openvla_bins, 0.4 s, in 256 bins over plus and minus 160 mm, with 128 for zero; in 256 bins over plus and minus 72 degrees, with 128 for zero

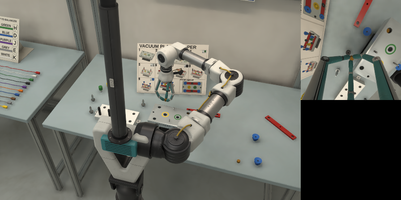R 85 -8 1680, 2 73 69, -30 66 -69, 10, tips 0 -9 199, 11 7 199, -10 6 199. Base. Camera 1246, -2 -73 -68

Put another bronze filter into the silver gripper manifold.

110 143 109 128 128 128 0 128 128 128 128 128 128 129 128 128 128 128 128
